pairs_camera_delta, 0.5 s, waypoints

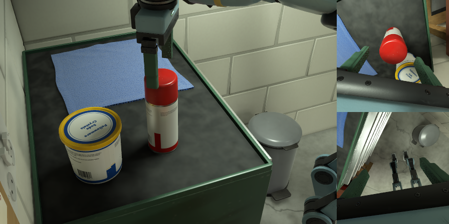R 204 -359 974, 2 78 62, 43 -57 70, 110. L -15 -86 682, 1 78 62, -24 61 -76, 97. Camera 555, -2 -78 -62

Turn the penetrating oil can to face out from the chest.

R: position x=+0 y=+0 z=+0 | L: position x=+1 y=+68 z=+53 rotation rx=+0.0 ry=+0.0 rz=-0.3
